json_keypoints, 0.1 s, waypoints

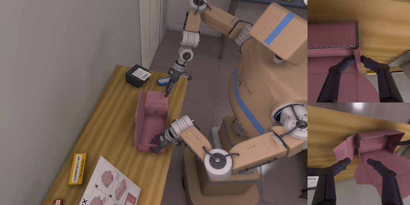R 427 -153 168, 37 25 -89, 17 93 33, 41, tips 0 -29 146, 0 29 147. L 519 113 57, 54 -9 -83, 17 99 0, 2, tips 0 9 145, 0 -10 145. Base. Camera 545 668 1067, -4 -64 -77, -100 5 1
{"right": {"points": [381.9, -182.9, 275.1, 421.5, -180.7, 157.8, 431.6, -124.5, 178.0], "thumb": [0.0, -28.6, 146.3], "index": [0.0, 28.7, 146.7]}, "left": {"points": [454.0, 123.9, 157.5, 521.2, 123.6, 57.5, 517.5, 101.6, 57.5], "thumb": [0.0, 9.0, 145.0], "index": [0.0, -9.9, 144.6]}, "base": [0.0, 0.0, 0.000]}

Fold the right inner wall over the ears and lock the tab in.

{"right": {"points": [367.1, -252.3, 252.6, 423.7, -239.5, 143.2, 433.3, -186.1, 171.5], "thumb": [0.0, -29.6, 146.3], "index": [0.0, 29.0, 146.8]}, "left": {"points": [453.7, 124.3, 152.8, 519.9, 122.2, 52.2, 516.5, 102.4, 52.4], "thumb": [0.0, -18.7, 129.0], "index": [0.0, 33.7, 109.3]}, "base": [0.2, 0.0, 0.000]}
